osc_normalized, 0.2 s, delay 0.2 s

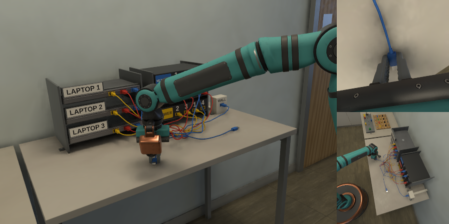R 544 490 13, 0 0 -100, -44 -90 0, 16. Camera -329 789 471, 88 -37 -30, -40 -92 -5

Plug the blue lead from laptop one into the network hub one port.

[-0.001, 0.029, 0.035, 0.000, 0.001, -0.118, 1.00]
